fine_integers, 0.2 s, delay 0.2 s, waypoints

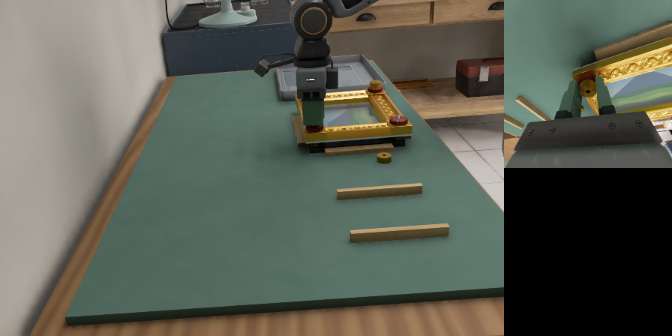R 563 184 90, 0 0 -100, 13 -99 0, 26. Base. Camera 359 1165 448, 30 -86 -42, -95 -29 -8
56267,18413,9011,-31344,-2076,-55,2575,0,0,0

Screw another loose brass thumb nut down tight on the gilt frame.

56254,18427,9032,-31390,1363,-54,0,4,0,1
